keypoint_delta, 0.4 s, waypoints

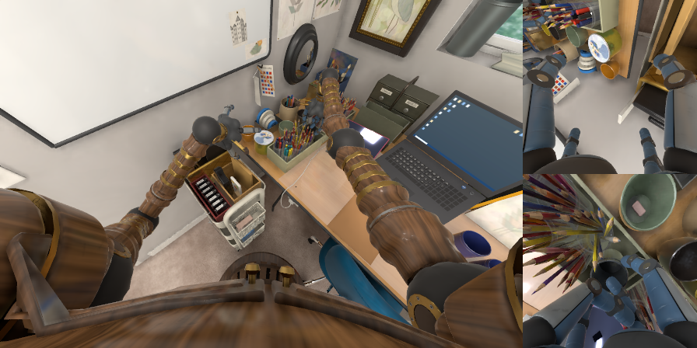R 291 716 775, -5 100 -5, 76 7 65, 0, tips 0 34 118, 42 0 187, 0 4 169, -43 -1 187. L -120 564 575, 14 71 69, 9 69 -72, 195, tips 0 110 179, 110 0 179, 0 -110 179, -110 0 179. Camera 850, 0 85 53, 100 0 0

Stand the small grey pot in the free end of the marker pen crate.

R499523500t500501503i492500498m500491494r508500498 L500501500499500500499499500
